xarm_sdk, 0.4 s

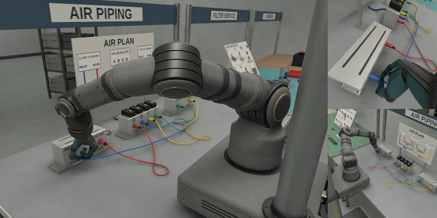R 504 238 36, 34 40 -85, -14 -87 -46, 0, tips 13 30 90, 16 46 92, 6 38 53. Base. Camera -101 592 450, 57 -74 -35, -79 -61 1
arm.set_servo_cartesian([503.9, 237.7, 36.1, -151.5, -13.8, -16.7])
arm.set_gripper_position(0)
arm.move_thumb(12.7, 30.3, 90.1)
arm.move_index(16.4, 45.9, 92.1)
arm.move_middle(5.8, 37.9, 52.6)
base.move(0.0, 0.0, 0.0)

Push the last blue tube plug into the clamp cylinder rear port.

arm.set_servo_cartesian([502.3, 238.4, 37.9, -151.3, -14.1, -16.7])
arm.move_thumb(16.0, 39.1, 85.9)
arm.move_index(17.5, 35.9, 86.4)
arm.move_middle(5.7, 37.9, 52.5)
base.move(0.2, 0.0, 0.0)
